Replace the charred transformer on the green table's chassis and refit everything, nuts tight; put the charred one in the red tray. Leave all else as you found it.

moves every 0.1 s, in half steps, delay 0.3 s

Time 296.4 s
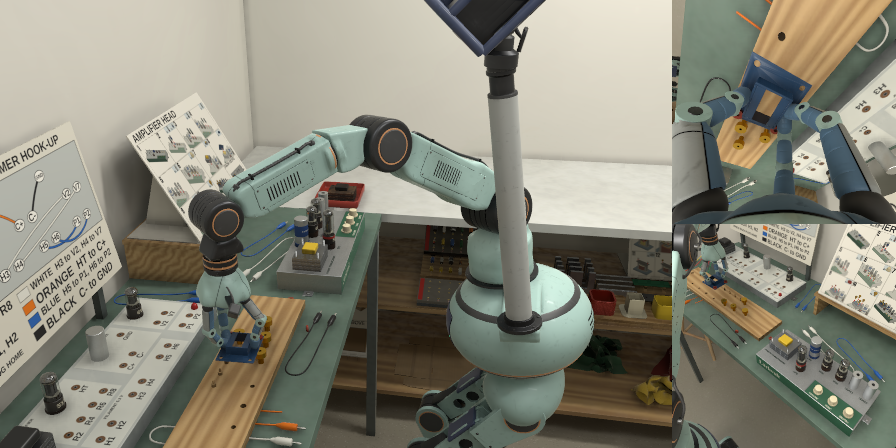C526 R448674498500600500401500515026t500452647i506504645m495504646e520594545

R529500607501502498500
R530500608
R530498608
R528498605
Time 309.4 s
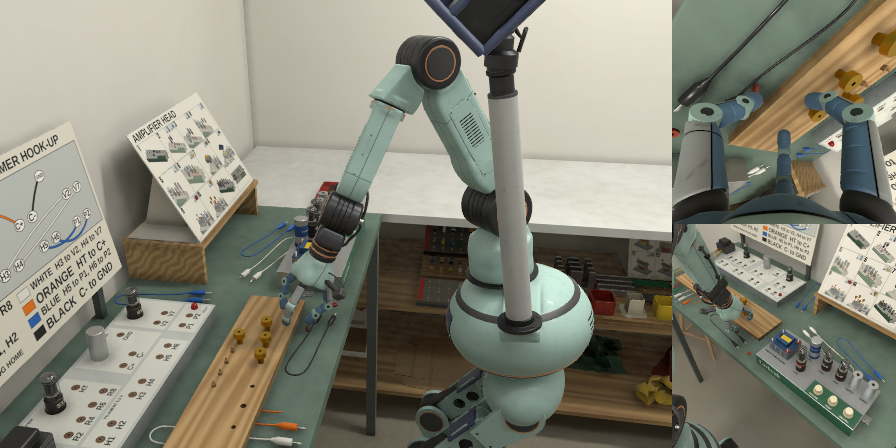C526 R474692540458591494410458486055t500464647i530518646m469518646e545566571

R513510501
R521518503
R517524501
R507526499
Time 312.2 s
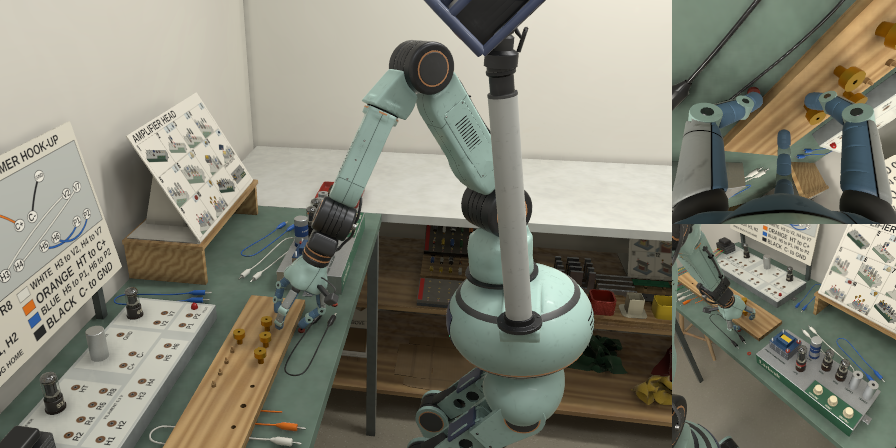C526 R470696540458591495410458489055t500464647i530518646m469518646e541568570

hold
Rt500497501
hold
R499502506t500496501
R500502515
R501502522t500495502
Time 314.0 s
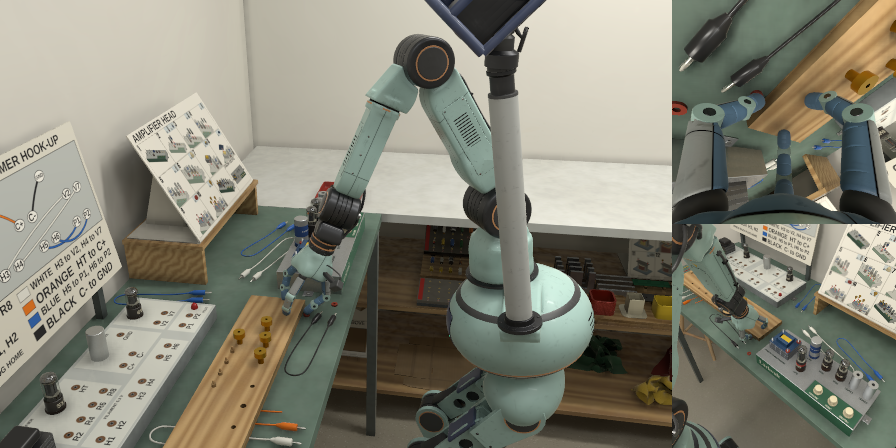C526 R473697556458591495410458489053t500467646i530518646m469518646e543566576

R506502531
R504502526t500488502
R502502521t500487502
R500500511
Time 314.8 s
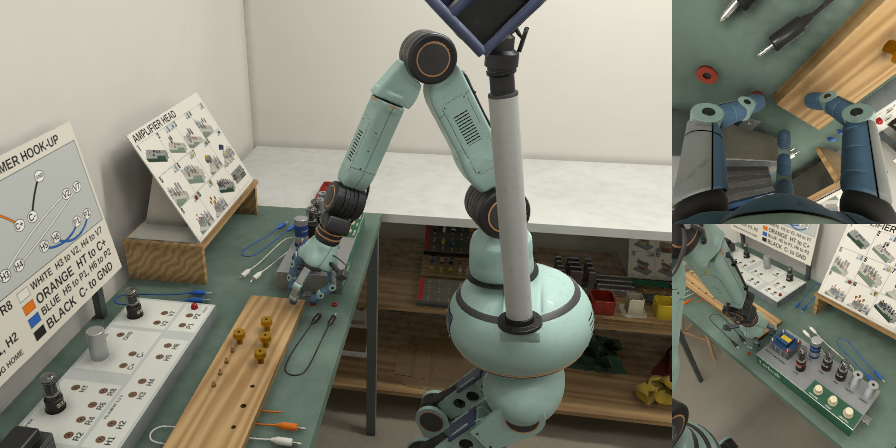C526 R476697567459591495410458489053t500467646i530518646m469518646e546565581

R497488501t500486503
R499482502
R503478503t500492501
R503478503t500501500e520490505
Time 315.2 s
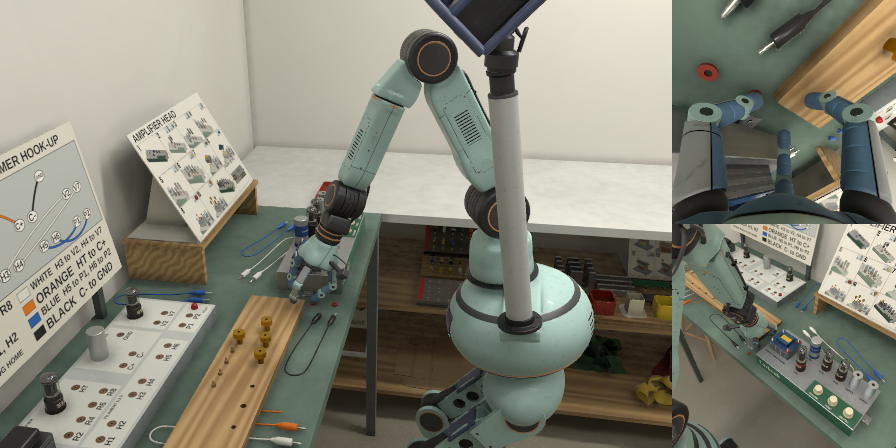C526 R476696568458591495410458489055t500463646i530518646m469518646e546564581

Rt500509499
Rt500511498
hold
hold
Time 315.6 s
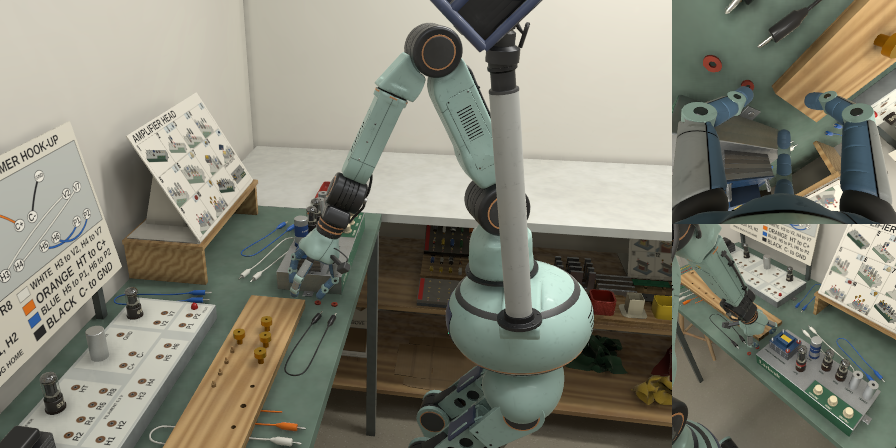C526 R476693568458591495410458489062t500453648i530518646m469518646e548562581

hold
R500498504502500496500
R501496503502500490500
R501496498501498487500
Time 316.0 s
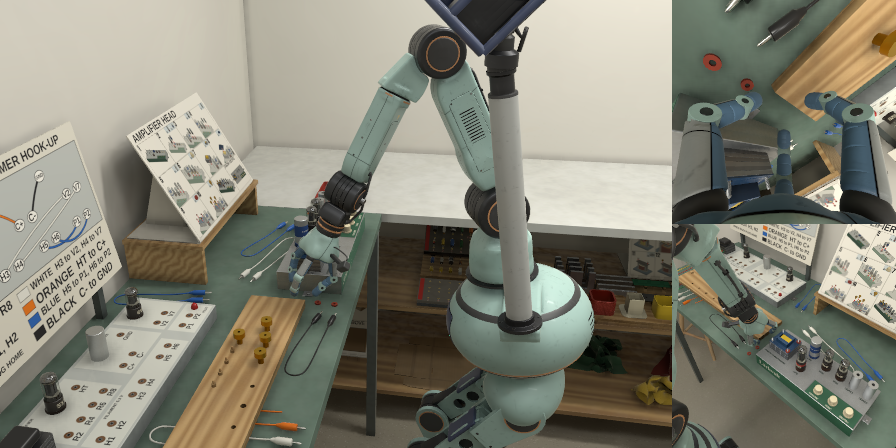C526 R476692568458591495410458489055t500464646i530518646m469518646e550563581

R502498496501498487500
R503498497501498487500
R503498497503498488500
R503498499504498491500
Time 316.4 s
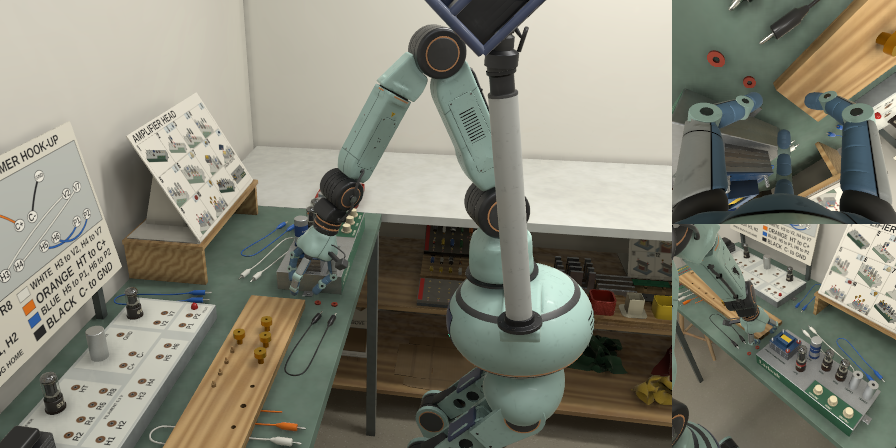C526 R476691569463593496408463488055t500464646i530518646m469518646e550563581

R500498500502500495500
R500500500
hold
hold
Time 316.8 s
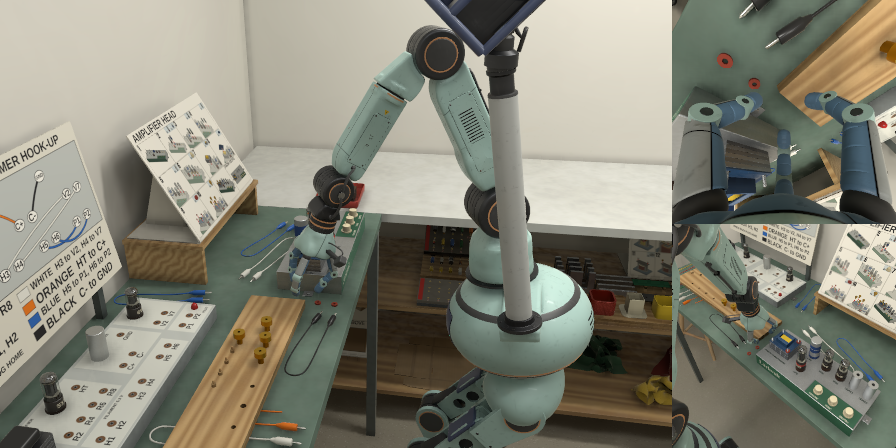C526 R477691568471596498405470486055t500464646i530518646m469518646e549563581

R501486498501500503500
R503468499502500505500
R506450501504498506500
R511438500505498509500
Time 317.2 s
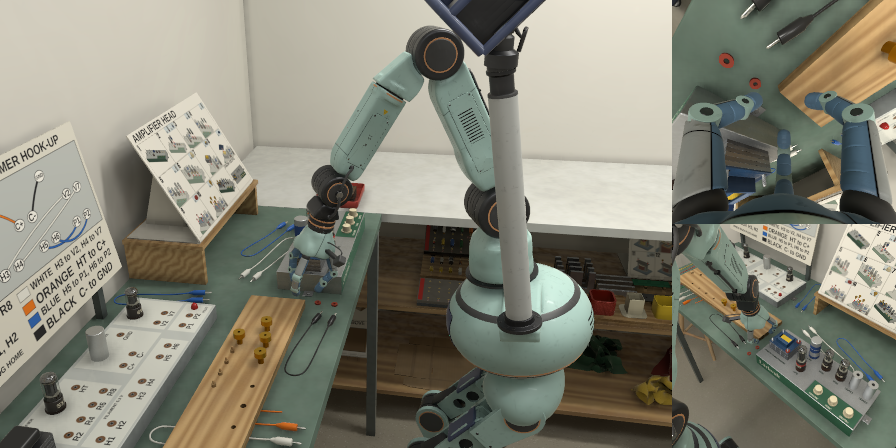C526 R477691568471596498405471487055t500464646i530518646m469518646e549563581

R517428501506498511500
R522426501506500511500
R522436501506500511500
R519452502505500509500
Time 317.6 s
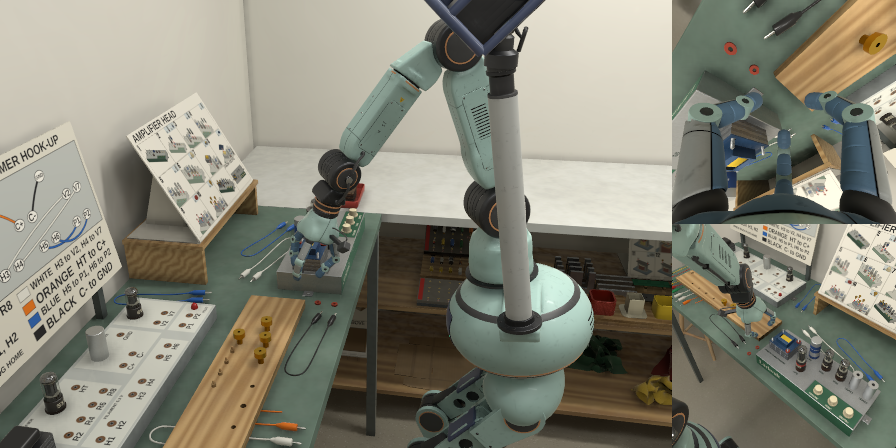C526 R479679568466594501407466485055t500464646i530518646m469518646e559559582

R511474500
hold
hold
hold
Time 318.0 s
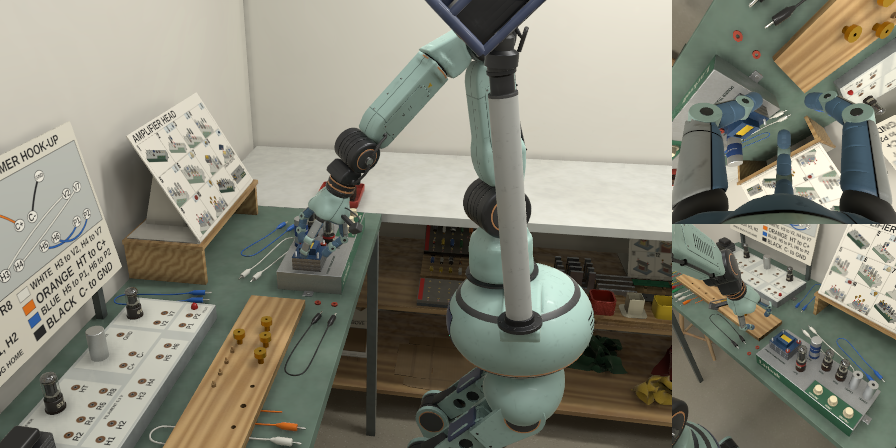C526 R483666569458591504410459483055t500464646i530518646m469518646e575556585

hold
R497498501498500504500
R491494500497500507500
R484488502497500512500
R475480502495500520500
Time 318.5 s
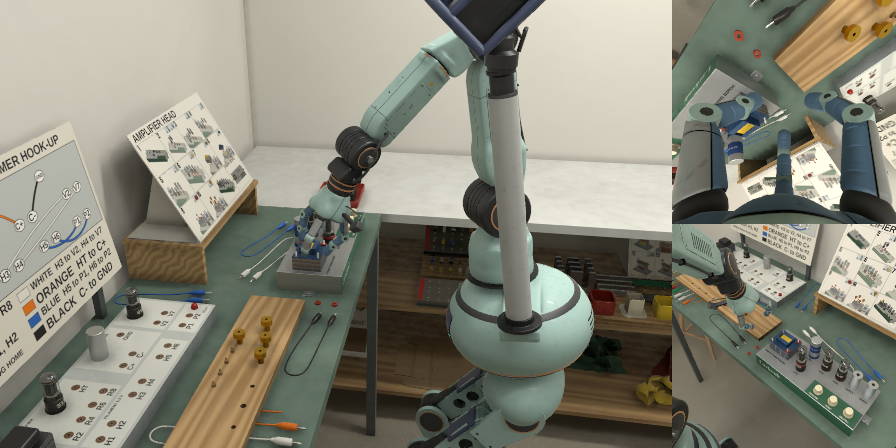C526 R483666569459591504410460483055t500464646i530518646m469518646e576555585

R471472500491500525500
R469466495487498529500
R469458486483496532500
R474452475476492533500
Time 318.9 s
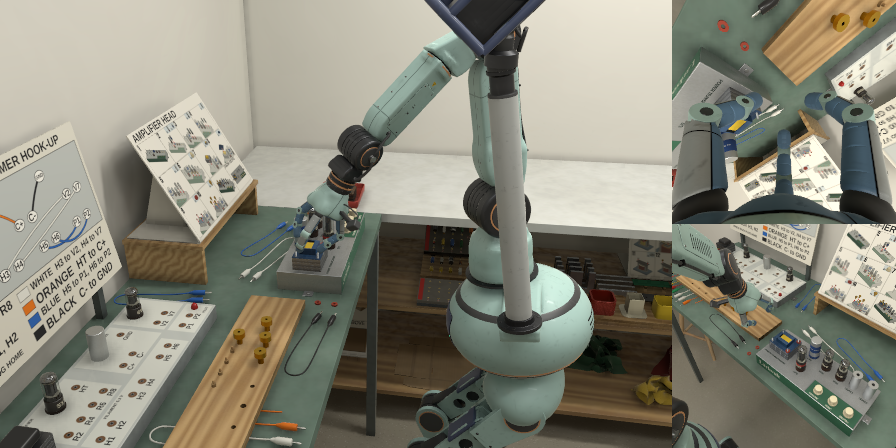C526 R479663569450587502414451484055t500464646i530518646m469518646e578555586

R486446463471486531500
R498448451468480527500
R509458441468474517500
R515476437474470504500
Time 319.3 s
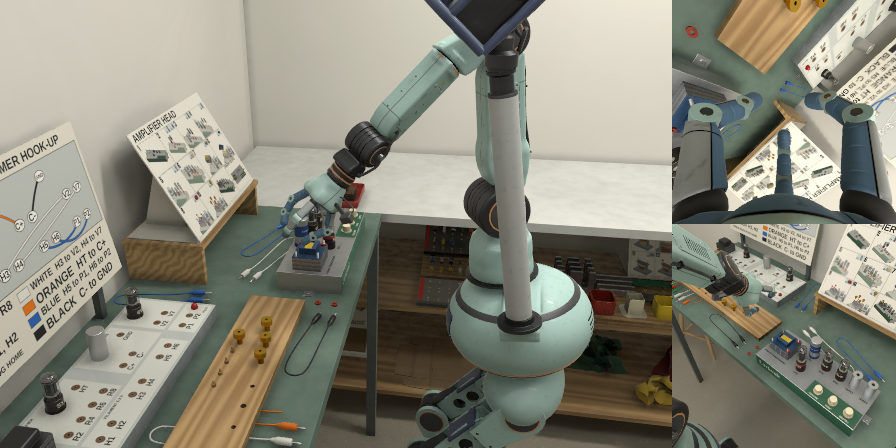C526 R472652564430570486430429491055t500464646i530518646m469518646e585555586

R514494440481470494500
R510510448487472485500
R509524456494474480500
R512532464501476474500
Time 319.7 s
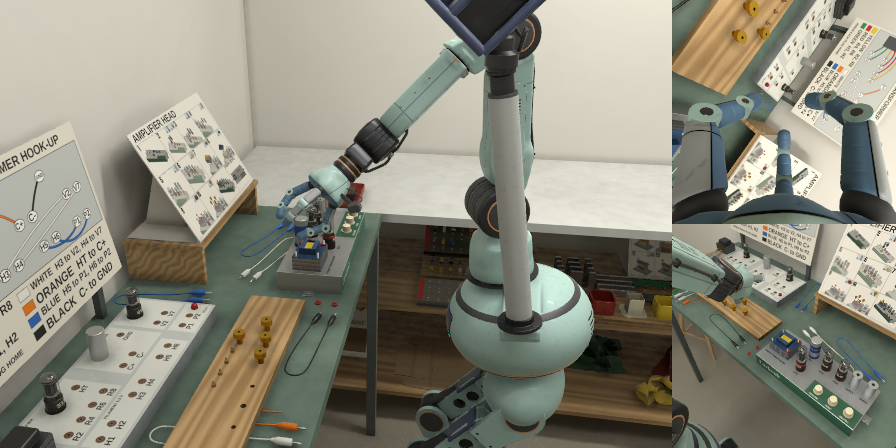C526 R474644551430559459438422494055t500464646i530518646m469518646e586555586

R518538475505478469500
R523544488508482467500
R523548502515486467500
R523548512519488467500
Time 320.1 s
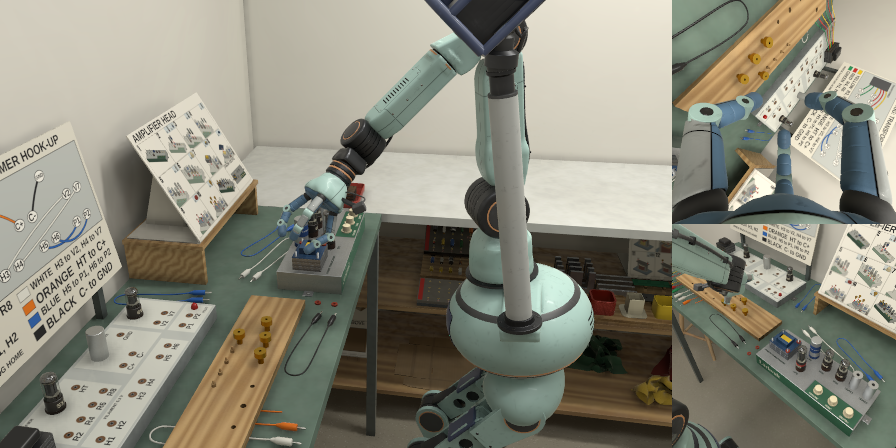C526 R477649542447566447429431486055t500464646i530518646m469518646e580555585

R522548525524492467500
R519546537527496468500
R513542545530500472500
R507536552532502477500
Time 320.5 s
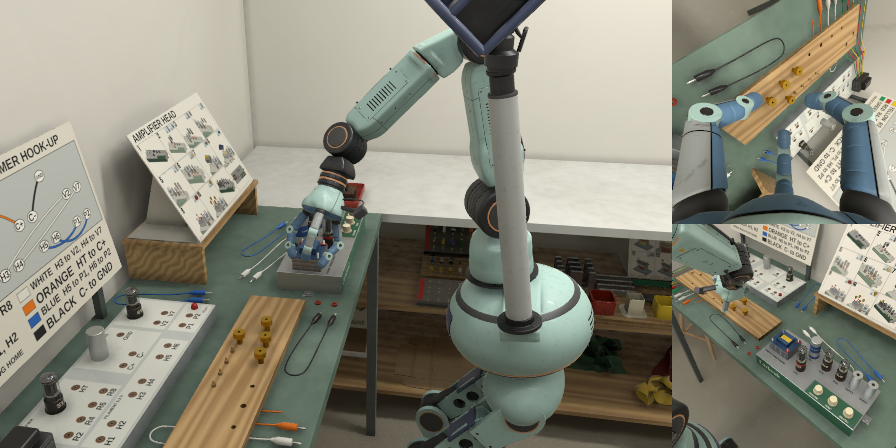C526 R483659542471581449417452471055t500464646i530518646m469518646e571556584

R502530554533504480500
R499524552532506483500
R495518550529506489500
R495514546526504492500
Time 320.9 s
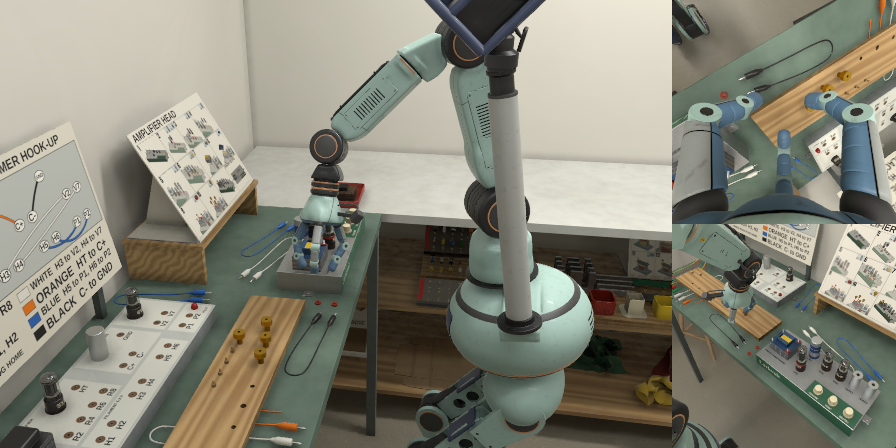C526 R487670553491595471409480463055t500464646i530518646m469518646e561559583

R494510539522504495500
R493506530519504497500
R495504522514504498500
R496502514509502500500
